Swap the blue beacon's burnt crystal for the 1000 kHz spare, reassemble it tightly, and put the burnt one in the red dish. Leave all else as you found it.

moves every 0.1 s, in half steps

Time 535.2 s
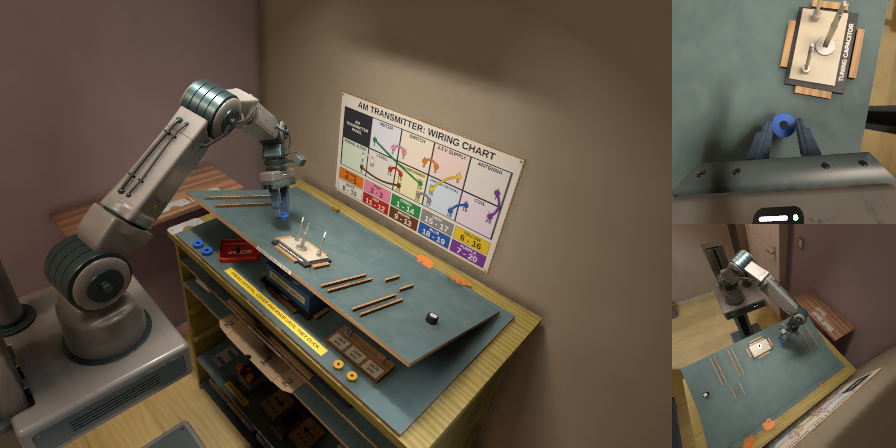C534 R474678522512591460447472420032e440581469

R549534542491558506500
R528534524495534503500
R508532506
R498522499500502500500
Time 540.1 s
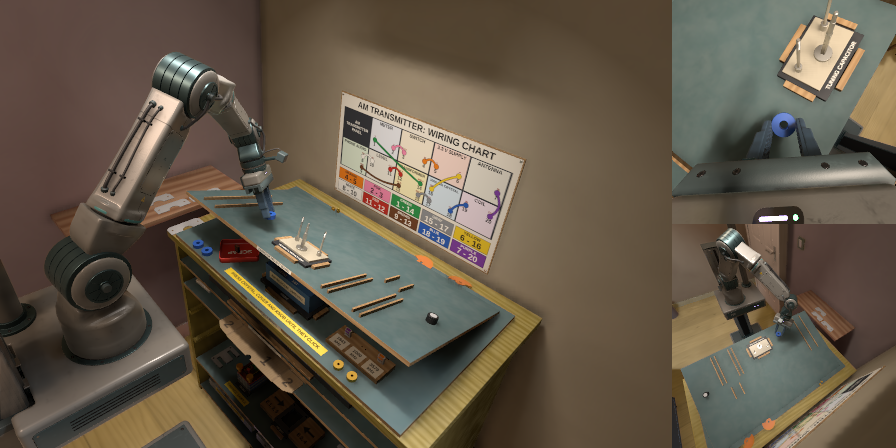C534 R463672514529593477484481403032e431562454

R391474421521394503500
R391478423520394508500
R409484437514414507500
R436496455508442506500
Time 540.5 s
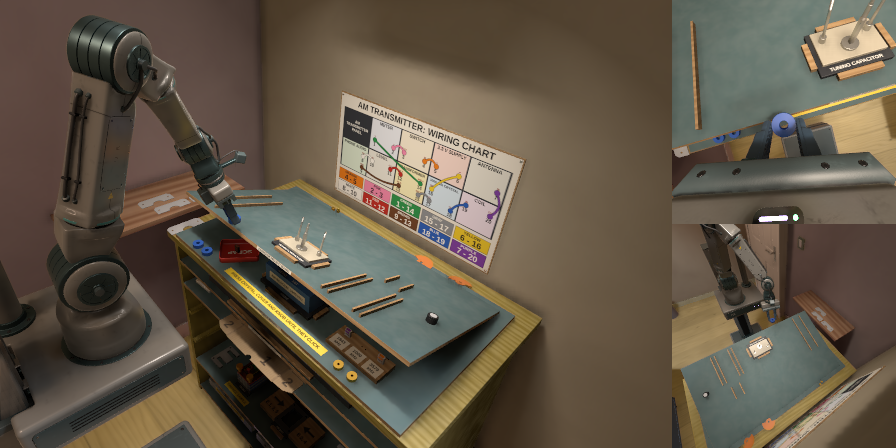C534 R441667499530594515554496416032e412546429

R466534477503470505500
R488570491
R498588499
R500588502
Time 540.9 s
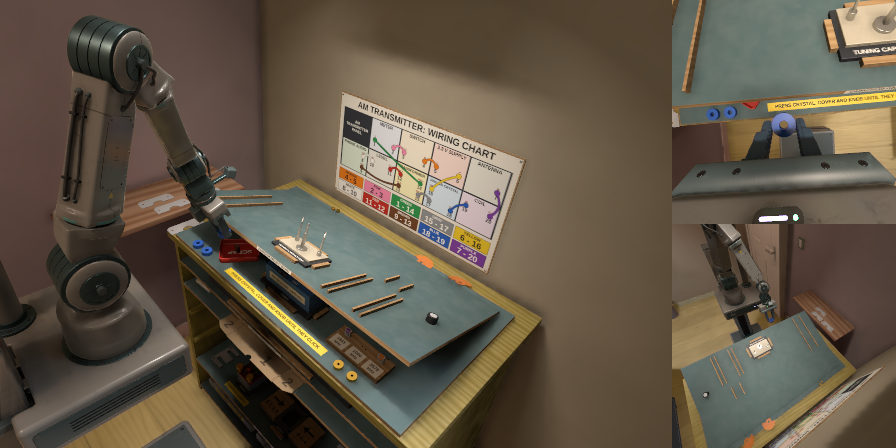C534 R435678494524595523570500428032e414548434

R500586500e529538588
R502592501e551550587
R510600506e583570583
R514600515e598582574
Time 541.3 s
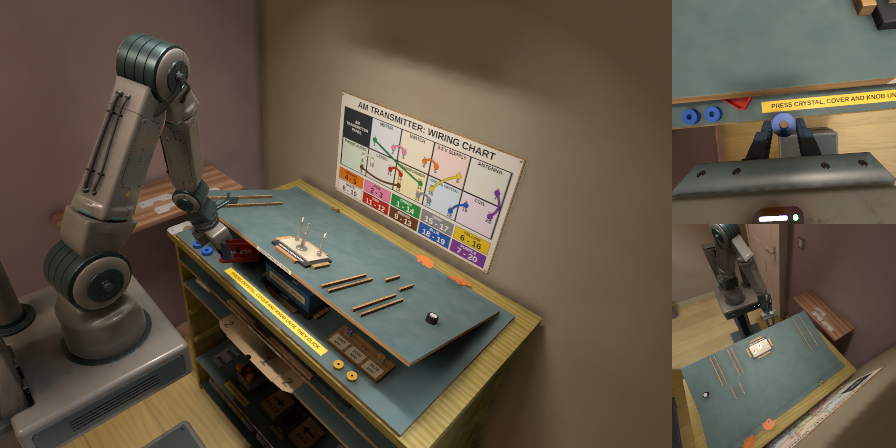C534 R435697494524595521569499428032e425558451

R517592519e591586563
R517576519e571576547
R516560515502500500500e551562535
R511536510
